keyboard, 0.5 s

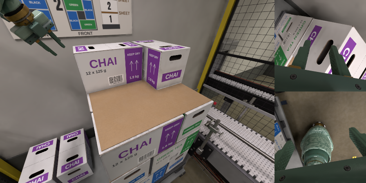R 475 257 -72, -1 100 1, 54 1 -84, 110. L -345 92 477, 17 83 53, 54 -53 66, 38. Base. Head 17 33. Camera 997, 0 55 84, 100 0 0

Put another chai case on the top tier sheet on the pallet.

L> a23 f119 s1 q16 j1
